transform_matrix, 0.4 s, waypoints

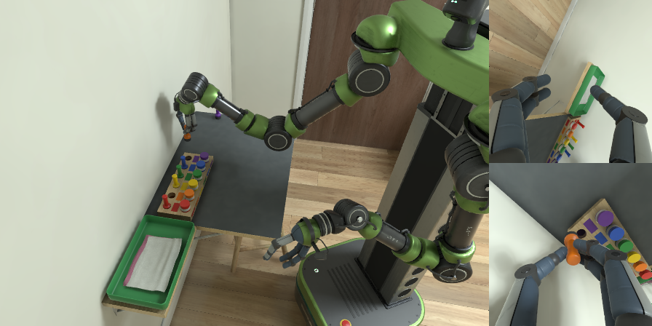R 614 -554 155, 8 0 -100, -37 93 -3, 5, tips 0 -11 145, 12 13 146, -12 10 147. L 499 109 162, 71 0 -71, 71 0 71, 60, tips 0 39 145, 12 -38 146, -12 -38 147. Base. Camera 764 595 1045, -24 -69 -69, -95 33 0
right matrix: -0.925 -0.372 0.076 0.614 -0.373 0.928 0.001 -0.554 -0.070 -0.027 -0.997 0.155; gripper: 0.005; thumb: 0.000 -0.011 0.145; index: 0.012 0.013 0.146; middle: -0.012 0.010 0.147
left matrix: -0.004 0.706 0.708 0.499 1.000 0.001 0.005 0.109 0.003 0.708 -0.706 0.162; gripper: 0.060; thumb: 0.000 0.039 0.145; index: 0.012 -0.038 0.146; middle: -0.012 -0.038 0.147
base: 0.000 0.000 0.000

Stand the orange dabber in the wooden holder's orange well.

right matrix: -0.800 -0.596 0.061 0.694 -0.595 0.803 0.043 -0.407 -0.075 -0.002 -0.997 0.156; gripper: 0.000; thumb: 0.000 -0.004 0.142; index: 0.012 0.007 0.144; middle: -0.012 0.003 0.144
left matrix: -0.004 0.706 0.708 0.499 1.000 0.001 0.004 0.110 0.002 0.708 -0.706 0.162
